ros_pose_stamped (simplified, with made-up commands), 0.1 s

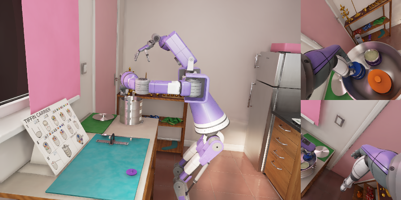R 464 -370 480, 0 0 -100, 100 0 0, 96, tips 15 -12 123, 21 106 124, 4 106 125, -13 107 122. L 551 -121 182, -2 -1 -100, -34 94 0, 2, tips 15 -35 124, 16 -59 125, 7 -45 63, -10 -43 56. Base. Camera 197 1581 623, 9 -97 -24, -99 -10 6
right_pose: {position: {x: 0.4635, y: -0.3699, z: 0.4799}, orientation: {x: 0.707, y: 0.707, z: 0.001, w: 0.001}}
right_gripper: {position: 0.0960}
right_thumb: {thumb_x: 0.0149, thumb_y: -0.0120, thumb_z: 0.1231}
right_index: {index_x: 0.0211, index_y: 0.1056, index_z: 0.1242}
right_middle: {middle_x: 0.0039, middle_y: 0.1063, middle_z: 0.1253}
right_ring: {ring_x: -0.0125, ring_y: 0.1067, ring_z: 0.1216}
left_pose: {position: {x: 0.5514, y: -0.1211, z: 0.1817}, orientation: {x: 0.174, y: -0.985, z: 0.001, w: 0.012}}
left_gripper: {position: 0.0016}
left_thumb: {thumb_x: 0.0153, thumb_y: -0.0350, thumb_z: 0.1242}
left_index: {index_x: 0.0164, index_y: -0.0586, index_z: 0.1250}
left_middle: {middle_x: 0.0066, middle_y: -0.0447, middle_z: 0.0631}
left_ring: {ring_x: -0.0099, ring_y: -0.0432, ring_z: 0.0561}
base: {forward: 0.0000, left: 0.0000, turn_left: 0.000}

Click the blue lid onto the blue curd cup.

right_pose: {position: {x: 0.4637, y: -0.3700, z: 0.4800}, orientation: {x: 0.707, y: 0.707, z: 0.001, w: 0.001}}
left_pose: {position: {x: 0.5509, y: -0.1201, z: 0.1807}, orientation: {x: 0.174, y: -0.985, z: -0.004, w: 0.013}}
left_gripper: {position: 0.0005}
left_thumb: {thumb_x: 0.0153, thumb_y: -0.0400, thumb_z: 0.1232}
left_index: {index_x: 0.0164, index_y: -0.0536, index_z: 0.1240}
left_middle: {middle_x: 0.0066, middle_y: -0.0446, middle_z: 0.0630}
left_ring: {ring_x: -0.0099, ring_y: -0.0433, ring_z: 0.0560}
base: {forward: 0.0001, left: 0.0000, turn_left: 0.000}
